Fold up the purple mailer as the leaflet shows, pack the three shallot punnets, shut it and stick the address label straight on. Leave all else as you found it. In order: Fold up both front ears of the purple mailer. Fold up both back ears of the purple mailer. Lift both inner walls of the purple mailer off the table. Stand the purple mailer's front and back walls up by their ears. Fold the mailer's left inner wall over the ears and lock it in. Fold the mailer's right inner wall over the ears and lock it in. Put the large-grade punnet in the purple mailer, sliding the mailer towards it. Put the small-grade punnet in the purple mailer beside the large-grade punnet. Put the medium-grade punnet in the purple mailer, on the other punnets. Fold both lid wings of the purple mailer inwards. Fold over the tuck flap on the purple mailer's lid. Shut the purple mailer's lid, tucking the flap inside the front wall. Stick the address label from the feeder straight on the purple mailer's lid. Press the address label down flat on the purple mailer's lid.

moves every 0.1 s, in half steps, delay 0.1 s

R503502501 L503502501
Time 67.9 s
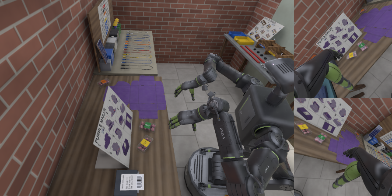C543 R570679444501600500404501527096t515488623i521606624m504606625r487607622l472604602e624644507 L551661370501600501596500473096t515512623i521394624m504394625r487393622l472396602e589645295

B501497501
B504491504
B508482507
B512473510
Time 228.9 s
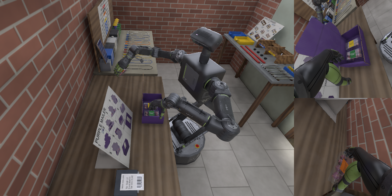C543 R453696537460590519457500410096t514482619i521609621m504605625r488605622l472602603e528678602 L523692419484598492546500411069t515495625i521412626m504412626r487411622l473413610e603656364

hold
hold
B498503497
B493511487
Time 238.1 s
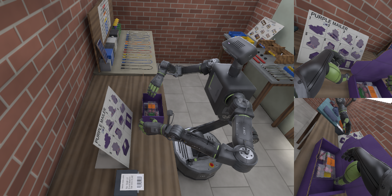C543 R521695470473594479466471411065t515502625i521582626m504582625r488583622l472587609e579699552 L505686397477551583597501526040t515481625i521425625m504426625r488425622l472423609e607659330

R501490535478522484500t500511500i500495500m500495500r500495500l500495500 L488496508494512499500
R499492536476522485500t500511500i500497500m500497500r500497500l500498500 L487498506494510499500
R502492537476522485500t500501500m500499500 L488496508496512500500
R502494537478522484500t501505499i500495499m500497499 L490496506496512500500
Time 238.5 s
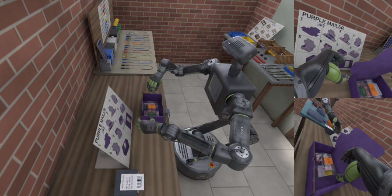C543 R521692478480592466447461425044t515516625i521575626m504575625r488576622l472577609e585702557 L502685398485555582599501517040t515481625i521425625m504426625r488425622l472423609e602660332

R501494535478524484500t500502500i500499500m500499500 L490498506494510499500
R502492537476524485500t500509499i500497499m500498499 L489498505494510499500
R504492536476522485500t500502500i500502500m500501500 L487498506494512499500
R502494537478522484500 L489498505494512499500
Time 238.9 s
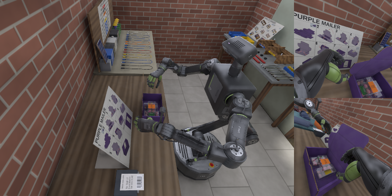C543 R521690485484587453430457444037t515520624i521572625m504573625r488575622l472577609e592705561 L500684400493558581600501508040t515481625i521425625m504426625r488425622l472423609e598661335

R501494535479524485500m500502501 L490498506494510499500
R501494535477524486500e528518506
R498496534476522485500e527518504
R496500534476522485500 L502500499
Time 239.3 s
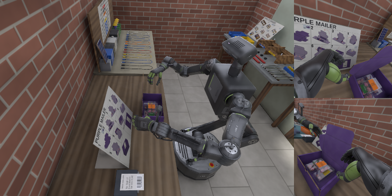C543 R521688492484579441416457466040t515519624i521574625m504575625r488575622l472577609e599708563 L498684401498560580600500502040t515481625i521425625m504426625r488425622l472423609e595661336

R491500534478522484500
R490502533478522484500
R488504534476524485500
R488504534476524485500
